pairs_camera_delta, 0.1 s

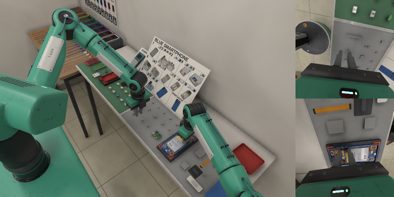R 182 195 932, -1 69 72, -74 48 -47, 19. L -48 72 1013, -2 70 71, 79 -43 44, 17. Base. Camera 839, 1 -70 -71

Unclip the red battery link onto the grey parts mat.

R: position x=+1 y=-3 z=-3 grip=-1 | L: position x=+0 y=+0 z=+0 | base forward=+0 left=+0 turn_left=+0.0
